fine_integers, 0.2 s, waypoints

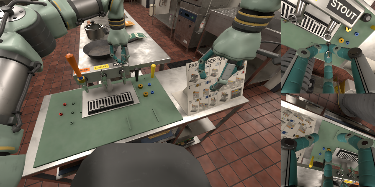R 377 -231 1145, 0 0 -100, -17 99 0, 45, tips 0 -31 146, 26 16 146, -26 15 146. L 604 92 1073, -1 0 -100, 98 -21 -1, 4, tips 0 10 146, 8 -5 146, -10 -5 146. Base. Head 0 48. Camera 106 -3 1383, 67 0 -75, 0 -100 0
37672,-23104,114454,2704,-31273,-15,4462,0,-3059,14621,2607,1552,14638,-2574,1540,14599,60448,9223,107286,-24357,-19719,30,414,0,1003,14578,781,-471,14604,-984,-507,14573,0,0,0,12,8362

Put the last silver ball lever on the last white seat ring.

37610,-22956,114514,2709,-31278,1,4468,0,-2990,14618,2627,1554,14602,-2608,1548,14608,60461,9350,106973,-24409,-19753,-36,0,0,330,14215,-131,41,14086,-44,11,14029,3,5,-4,13,8363
